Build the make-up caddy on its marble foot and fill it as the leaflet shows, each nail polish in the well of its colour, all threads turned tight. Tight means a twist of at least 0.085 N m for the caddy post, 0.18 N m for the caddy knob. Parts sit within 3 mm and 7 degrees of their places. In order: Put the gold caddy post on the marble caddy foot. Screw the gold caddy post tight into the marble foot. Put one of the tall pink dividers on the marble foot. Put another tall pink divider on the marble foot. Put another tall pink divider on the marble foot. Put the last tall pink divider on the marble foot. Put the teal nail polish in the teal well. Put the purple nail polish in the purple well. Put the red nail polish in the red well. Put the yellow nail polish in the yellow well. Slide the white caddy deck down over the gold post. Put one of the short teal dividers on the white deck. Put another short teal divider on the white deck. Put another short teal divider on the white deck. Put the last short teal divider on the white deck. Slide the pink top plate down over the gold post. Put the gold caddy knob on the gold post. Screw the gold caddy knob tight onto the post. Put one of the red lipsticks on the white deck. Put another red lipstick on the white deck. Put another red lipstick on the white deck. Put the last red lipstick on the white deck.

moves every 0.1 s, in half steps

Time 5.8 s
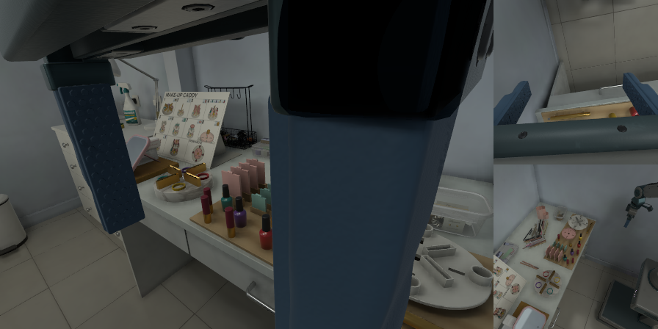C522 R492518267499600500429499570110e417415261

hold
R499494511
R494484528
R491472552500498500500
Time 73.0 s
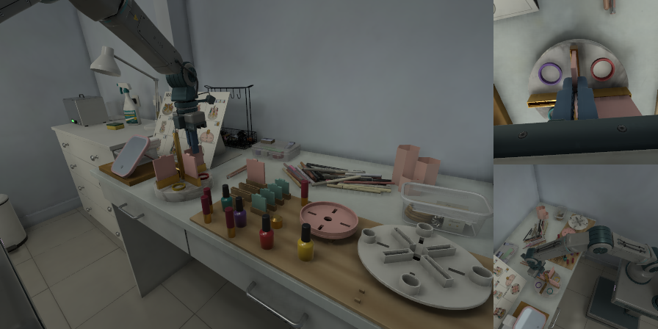C522 R455560433501600500572499430004e426456363

hold
hold
hold
R500488500
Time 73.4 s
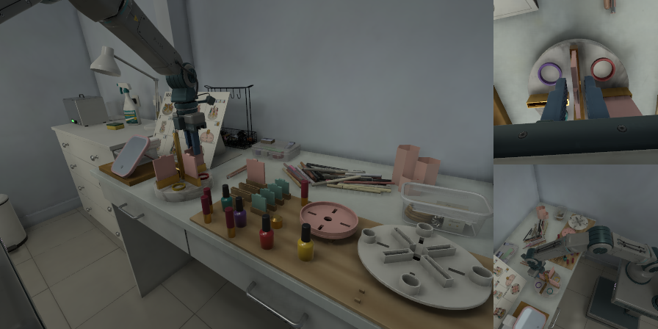C522 R455561433501600500572499430020e426456363

R500472500
R506454498500504500500
R513438494500510500500
R531438485500528500500e499470480
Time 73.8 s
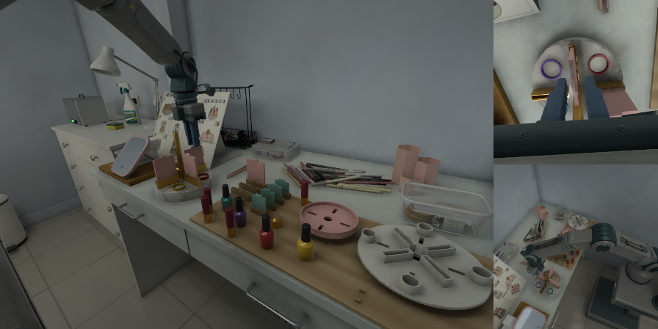C522 R456552432501600500570499428020e426452360

R556448474501550502500e505476481
R576466463501566502500
R589484458501578502500
R592496455500582500500
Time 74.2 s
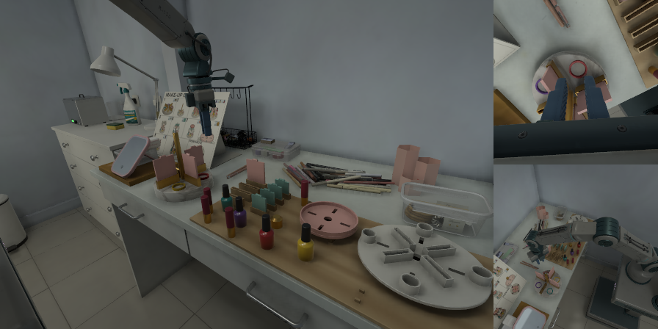C522 R468544426501600501538501408020e429448357

R594502457498582501500
R592502458498582501500
R594506457500584500500e529516504
R588516459500578500500e528524508
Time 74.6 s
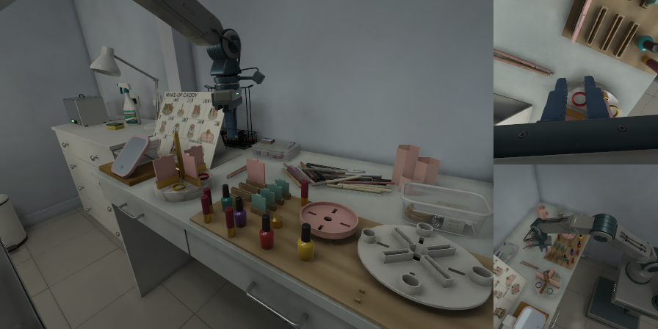C522 R490545416500600500470500405020e435450357

R578534462500570500500e532532510
R560548472500552500500e530534511
R534552482500530500500e520530512
R515540493502512499500
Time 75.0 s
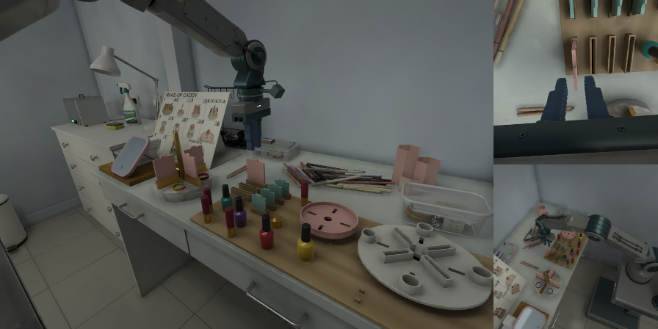C522 R503553410500600500436500423020e441457359

R503520497500504500500
R500504500
hold
hold
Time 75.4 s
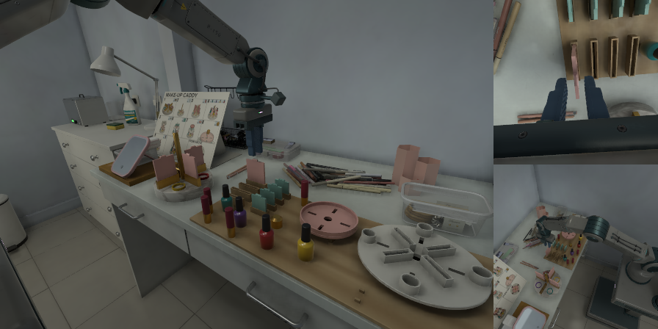C522 R503556410500600500435500424020e442458360

R500518500502500499500
R501538502
R500550500
R500546500
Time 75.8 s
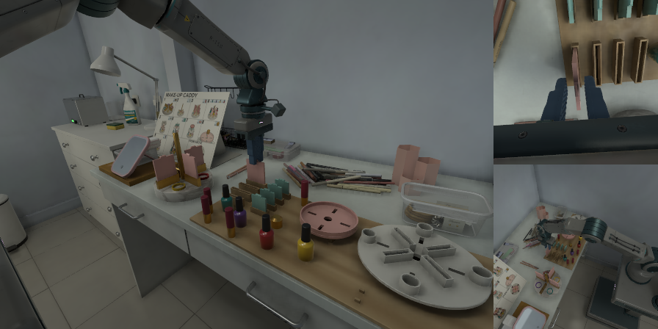C522 R503564410500600500435500424020e443461361

R497528500
hold
R500500500
hold
R502500499500500500480
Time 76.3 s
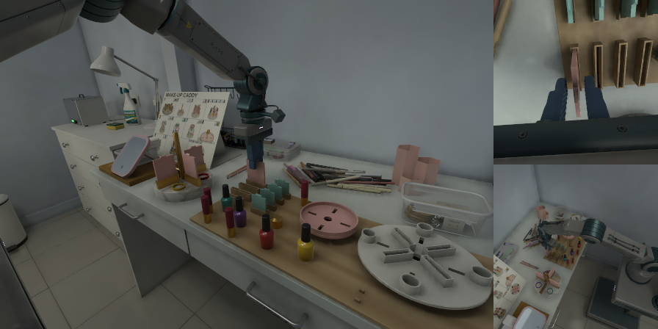C522 R503566410500600500435500424020e444463362

hold
hold
hold
R500496500
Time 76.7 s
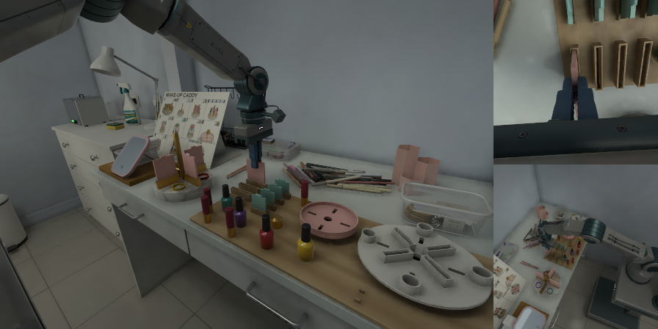C522 R503566410500600500435500424004e444463362

R500480500
R498460501
R498438504500504500500
R493424511500512500500e477472491
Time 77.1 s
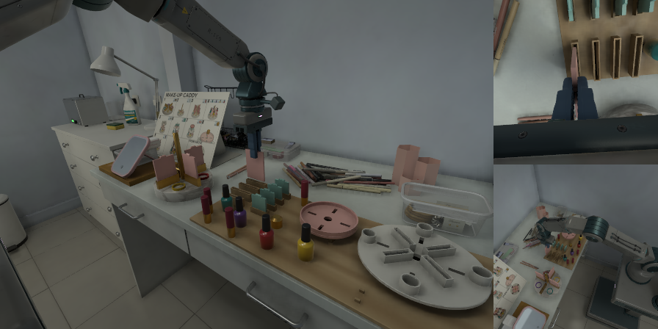C522 R503556410500600500433500426004e443459360

R479416525500534500500
R463416543500558500500
R449430558500580500500
R440448565500594500500
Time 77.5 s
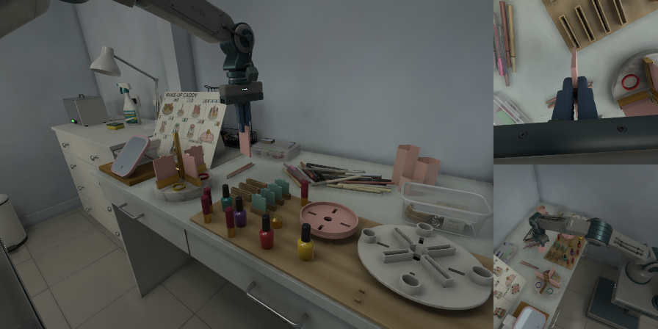C522 R496542418501600500410501456004e435456361

R434464570501602502500
R432476569501604502500e454534530
R428484564501604502500
R424486562500602500500
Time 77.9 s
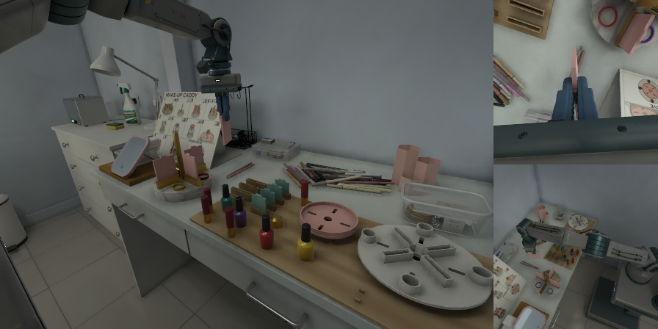C522 R482536433500600500404500529004e425462367

R422484556500604500500
R419484549501604502500
R412486538503604500500
R409486528503604500500e435506507
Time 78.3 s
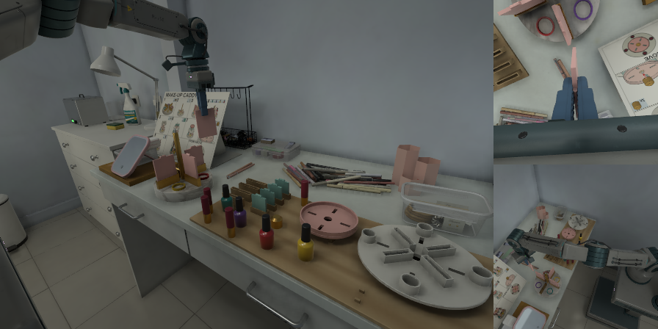C522 R462532444500600500459500591004e416466370

R407488509500602500500e423496498
R409494490500602500500e414484490
R414506467501602502500e403474479
R422526450501600502500e400478473
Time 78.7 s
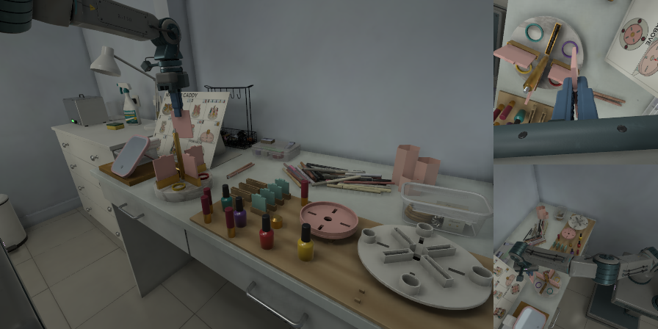C522 R445532442500600500523500597004e398464368

R441554447500586500500
R460578455499568498500
R479582471499540498500
R491570486500518500500
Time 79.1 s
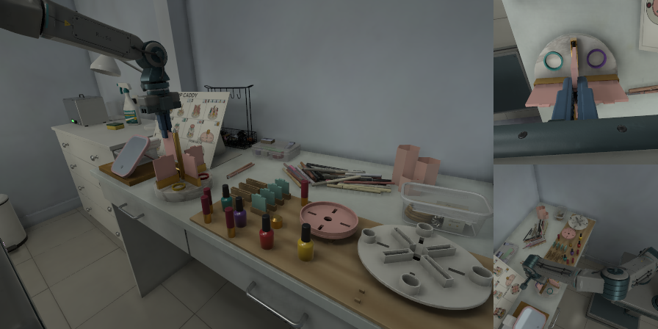C522 R435546433500600500567500574004e383464365

R498540494
R500514497
R500498500500500500500
hold
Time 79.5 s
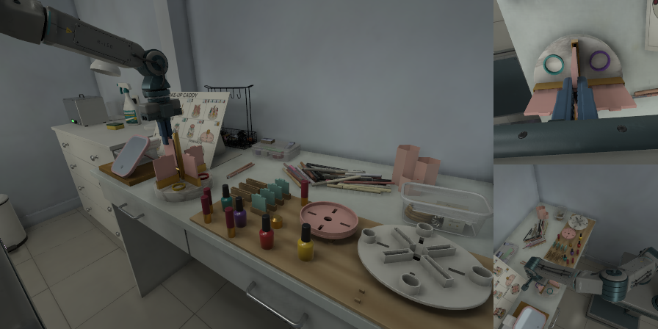C522 R435551432500600500569500572004e383466366

hold
R498512501
R497526503501500502500e499516508
R500532503e499518508
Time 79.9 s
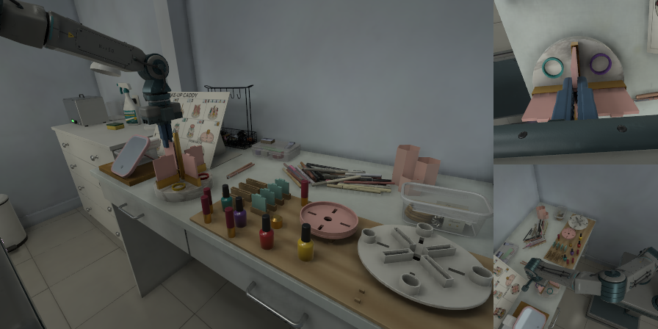C522 R435554433500600500569500572004e383468367

R500530500e501514507
R500528500e501516507
R500526500
R500516500
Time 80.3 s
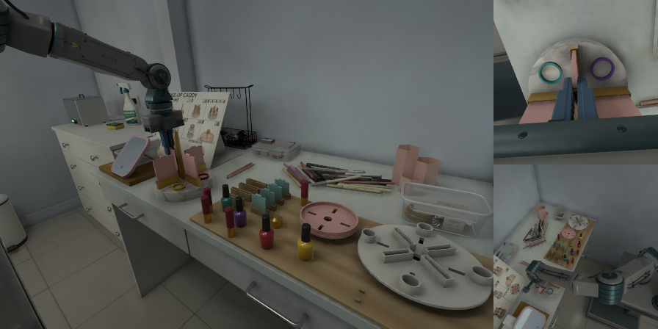C522 R435560433500600500569500572004e383471368

hold
hold
R500502500500500500530
hold
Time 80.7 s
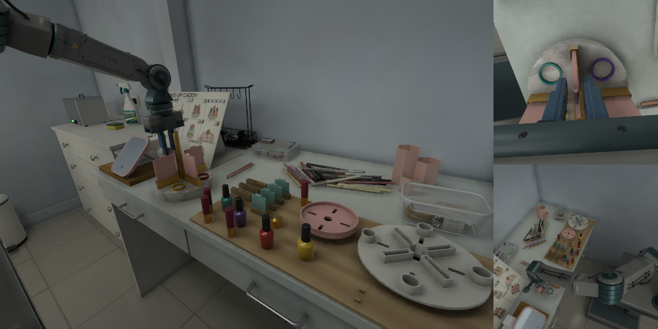C522 R435560433500600500569500572032e383471368

hold
hold
R500490500
R500472500
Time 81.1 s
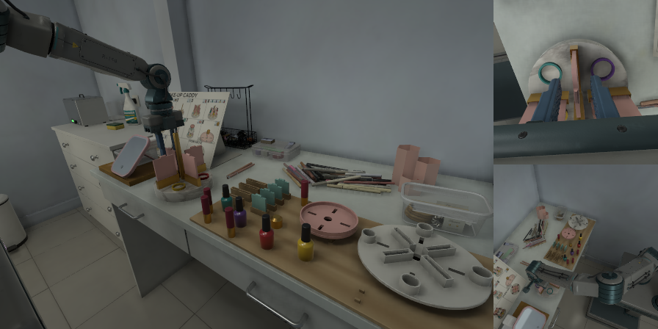C522 R435559433500600500569500572034e383471368

R502446499
R503422495500498500500
R511408488500494500500e503454479
R521402478500490500500e507450476
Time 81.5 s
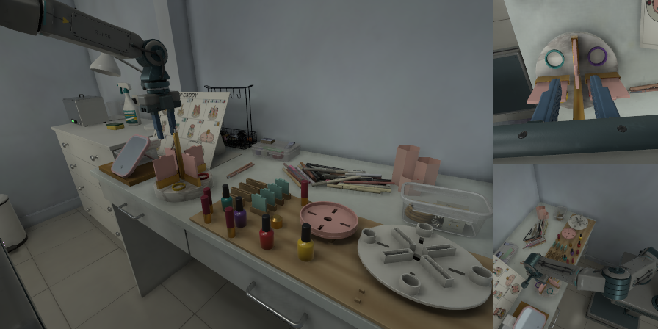C522 R436545432500600500568500573034e383463364

R536416462498484501500
R555440444498476501500
R571474432500470500500
R574502426500466500500e527464483
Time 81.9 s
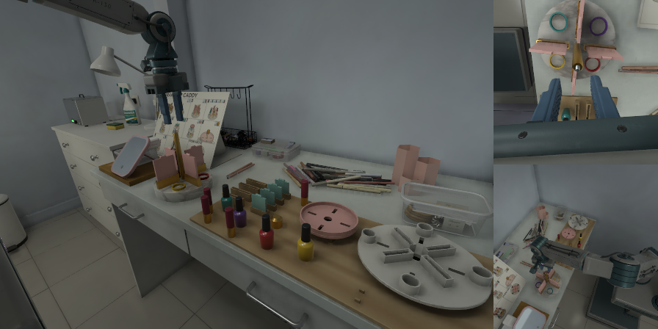C522 R446532421499600501555500584034e388452359

R574520423499464498500e530474489
R574526423499466498500e536476491
R574530423499466498500e543478493
R574532423499466498500e547482495
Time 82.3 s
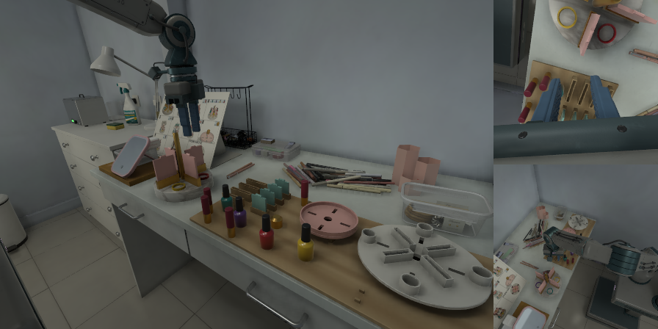C522 R464538403500600500529500596034e395446357

R571538426499466498500e551488499
R569546430500468500500e555494501
R565558434500470500500e558504507
R558570442499474498500
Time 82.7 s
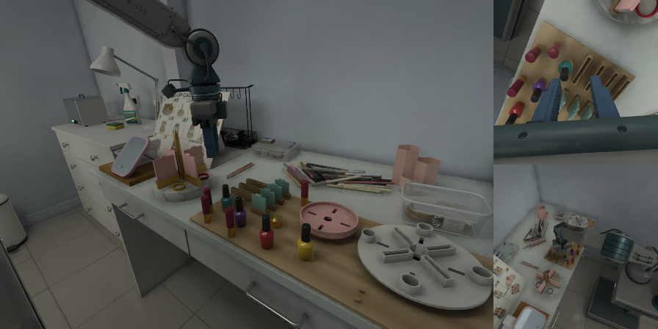C522 R477547389500600500509500600034e407445357

R543574457499480498500
R524568475500488500500
R510548490500494500500
R502522496
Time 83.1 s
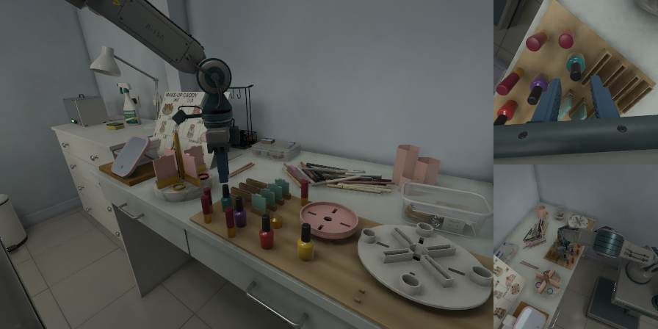C522 R483562383500600500498500600034e416450360

hold
hold
hold
R498520501
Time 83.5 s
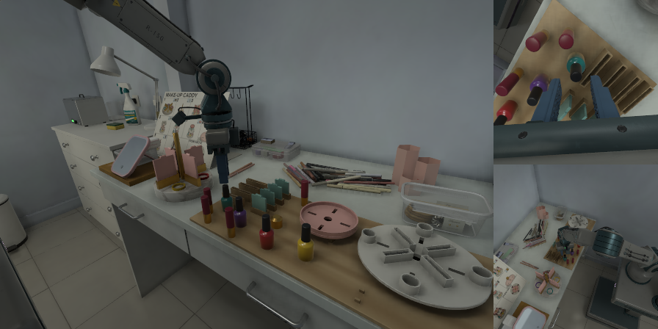C522 R483562383500600500498500600034e416450360

R498540501
R500550500e508530519
R500544500
R497526500
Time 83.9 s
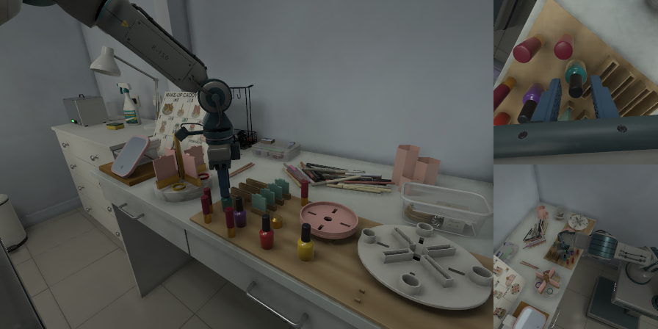C522 R482572383500600500498500600034e418455364

R500508500
hold
hold
R500500500500502500466
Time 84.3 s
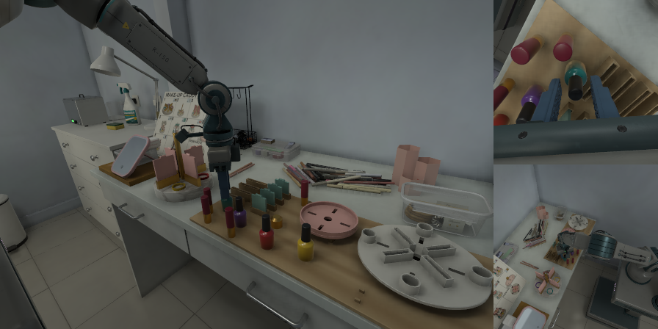C522 R482572383500600500498500600034e418456364

hold
R500500500500500500500
hold
R502496499
R500480500
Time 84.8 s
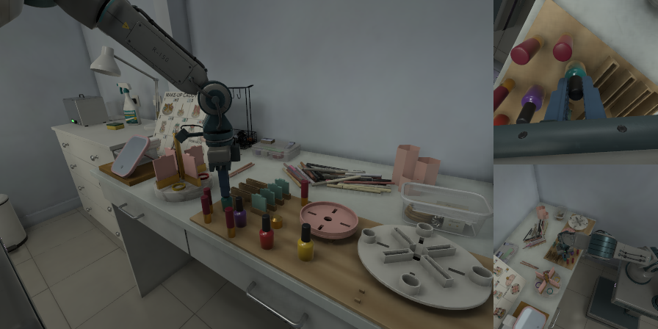C522 R482572383500600500499500600015e418455364

R499458498
R494430502
R484410506
R470402511e454452466
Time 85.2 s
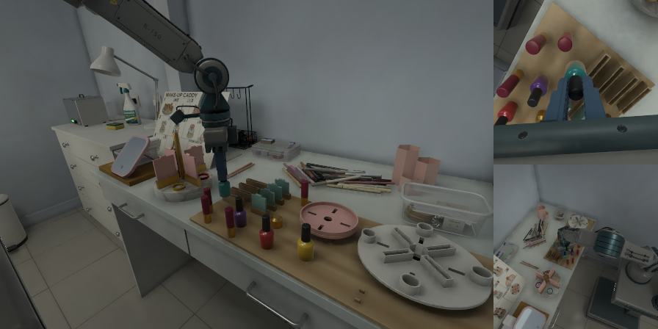C522 R482561384500600500499500600015e414448359

R456408516e445456465
R438422522e440462464
R425438531e438470466
R414454537e437480471
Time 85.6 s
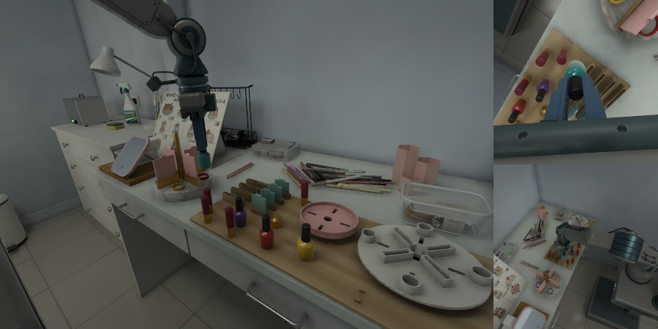C522 R469541388500600500499500600015e401439351

R409466544e440488477
R410472548e444494482
R411474552e447500486
R416474559e454506491
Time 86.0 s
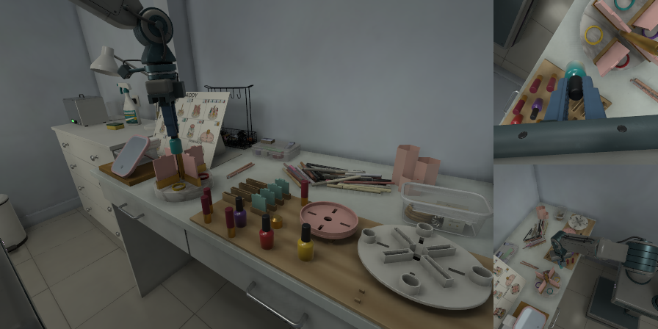C522 R450535399500600500499500600015e389438347

R421476565e460514499
R428492570e469524513
R436514573e478536526
R454546567e485548538
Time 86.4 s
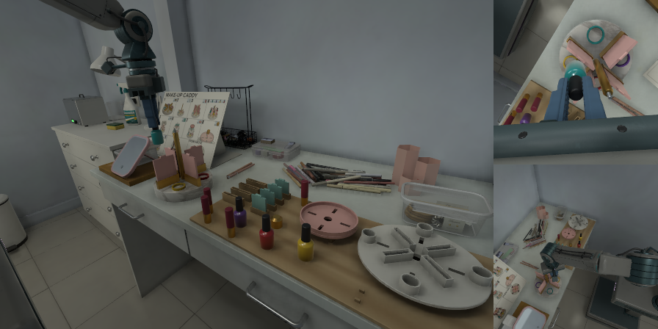C522 R434533413500600499499501600015e382443350

R470574555e492556543
R484594537e497556544
R491600523e501554538
R497590513e503546532
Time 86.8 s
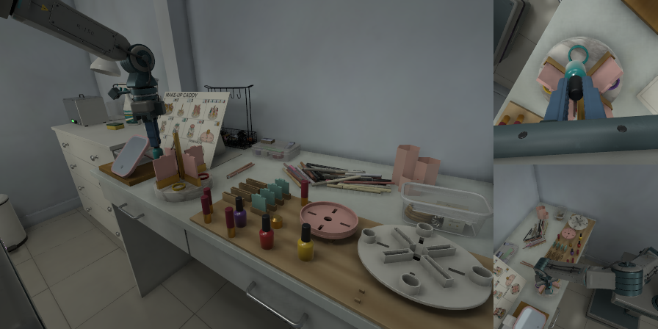C522 R429551422500600499499501600015e381455359

R499572506e501536523
R500540500e502518512
R502514499e500506503
hold
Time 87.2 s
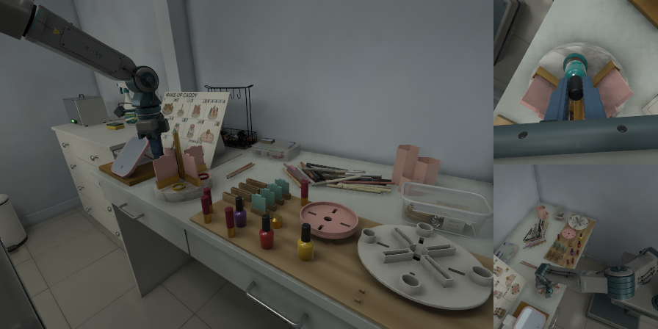C522 R429561423500600500499500600015e381460362

hold
R499508498
R499518498
R499524498
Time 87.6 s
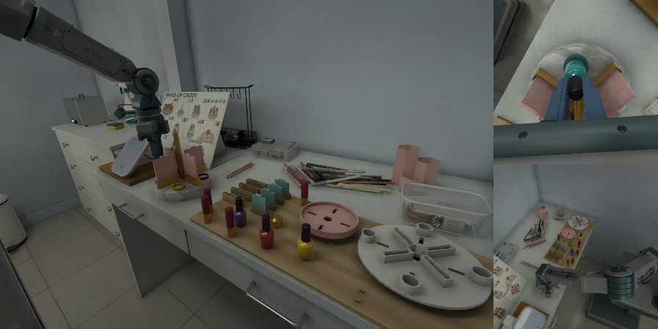C522 R429563423500600500499500600015e381461363

R500522500
hold
R500504500501498502500
hold
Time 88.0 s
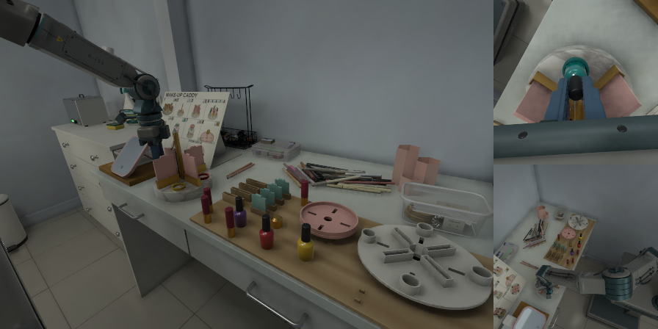C522 R429566423500600500498500600015e382462363

R500500500500500500500
hold
hold
R502500499500500500519
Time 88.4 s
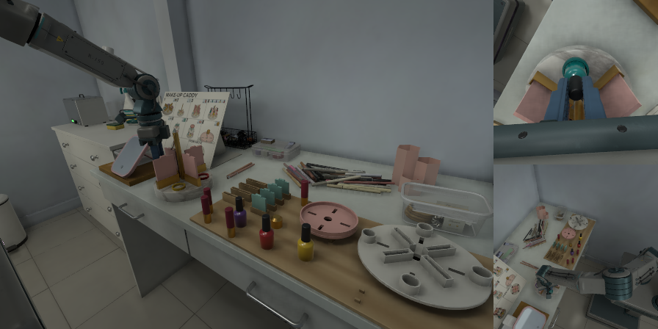C522 R429566423500600500498500600015e381462363

hold
hold
hold
R500496500
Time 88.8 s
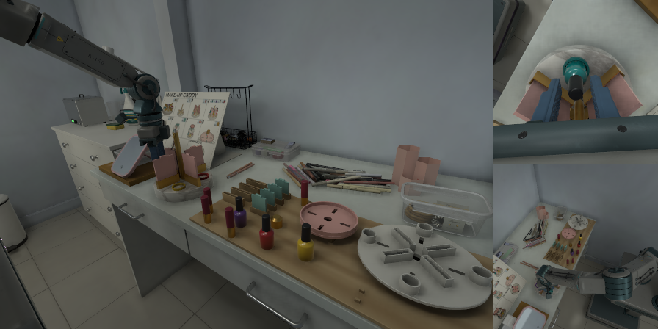C522 R429566423500600500498500600034e382462363

R500480500
R499460498
R502438490
R508428478500498500500e493456469
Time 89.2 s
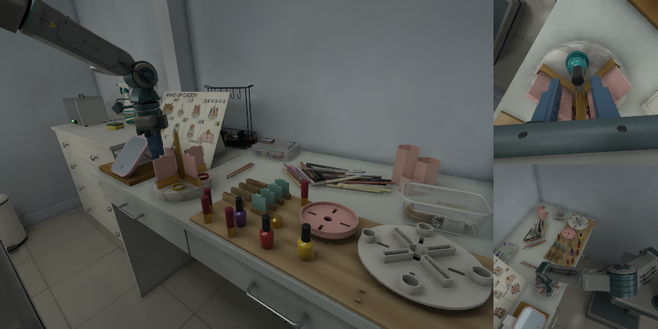C522 R430556421500600500498500600034e381457361

R519438454500494500500
R534460431500492500500
R551484417500490500500
R564500414500488500500
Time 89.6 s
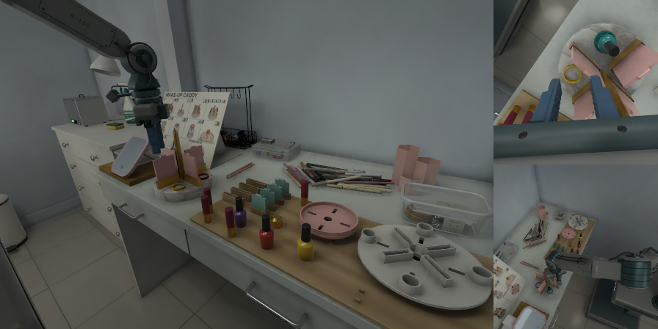C522 R438549406500600501491499600034e383446353

R573508419497488500500e540472488
R581508423497490500500e543480496
R584508426500490500500e551482499
R585508430500488500500
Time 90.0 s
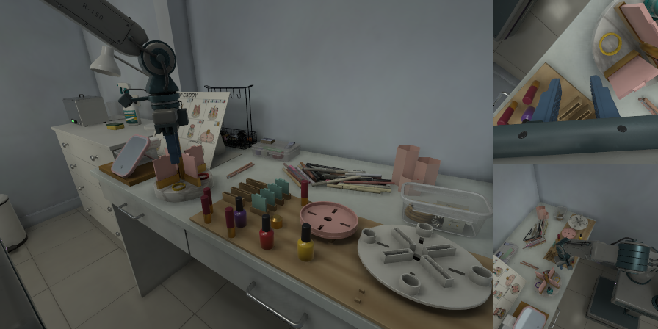C522 R454551390500600501483499599034e393441351

R589510435499488498500
R591510438499488498500
R593512439500490500500
R592516442498490501500e572510508
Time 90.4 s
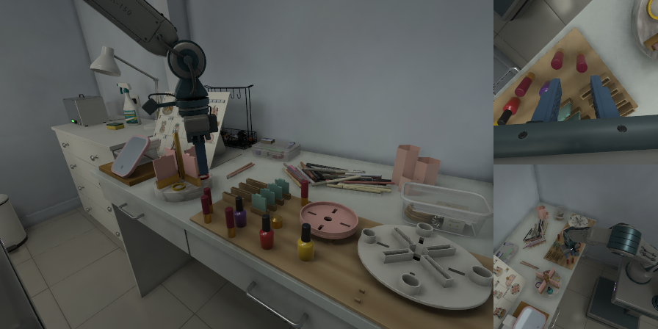C522 R474553377500600501475499597034e408439352

R592522445498490501500e573518513
R587528449499490498500e574520511
R568534460502492499500e563520510
R544536474500494500500e546522512
